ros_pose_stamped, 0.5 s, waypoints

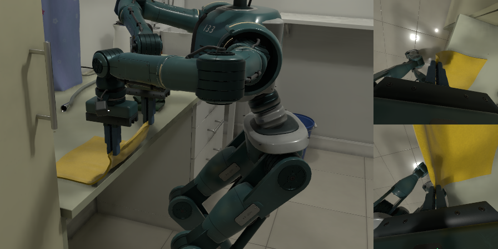R 287 112 849, 0 -1 -100, 92 -39 0, 5. L 370 306 849, -1 1 -100, 92 -39 -1, 4. Base. Camera 285 1264 1299, -8 -92 -37, -100 8 3
right_pose: {position: {x: 0.2872, y: 0.1119, z: 0.8488}, orientation: {x: 0.833, y: 0.553, z: -0.003, w: 0.001}}
right_gripper: {position: 0.0050}
left_pose: {position: {x: 0.3701, y: 0.3064, z: 0.8492}, orientation: {x: -0.832, y: -0.554, z: 0.001, w: 0.004}}
left_gripper: {position: 0.0040}
base: {forward: 0.0000, left: 0.0000, turn_left: 0.000}

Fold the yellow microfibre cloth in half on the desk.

right_pose: {position: {x: 0.3690, y: 0.0779, z: 0.8506}, orientation: {x: 0.830, y: 0.540, z: -0.079, w: -0.117}}
right_gripper: {position: 0.0063}
left_pose: {position: {x: 0.4541, y: 0.2731, z: 0.8509}, orientation: {x: -0.828, y: -0.542, z: 0.076, w: 0.122}}
left_gripper: {position: 0.0000}
